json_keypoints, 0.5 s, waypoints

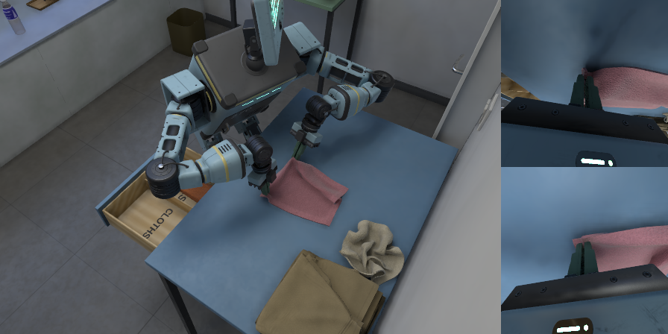R 420 -154 831, 12 5 -99, -37 93 0, 2. L 357 34 833, 8 -48 -87, 99 14 1, 4. Base. Camera 1080 -635 1962, -53 34 -77, 56 83 -3
{"right": {"points": [405.3, -159.9, 950.3, 423.9, -164.8, 831.3, 415.7, -143.8, 831.3]}, "left": {"points": [347.5, 91.4, 937.4, 369.3, 35.3, 832.9, 345.2, 31.8, 832.6]}, "base": [0.0, 0.0, 0.000]}

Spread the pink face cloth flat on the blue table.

{"right": {"points": [399.6, -161.9, 947.2, 417.9, -166.3, 828.2, 410.3, -147.0, 828.1]}, "left": {"points": [343.9, 90.9, 934.1, 362.7, 33.2, 830.1, 342.9, 30.5, 830.0]}, "base": [-0.1, 0.1, 0.000]}
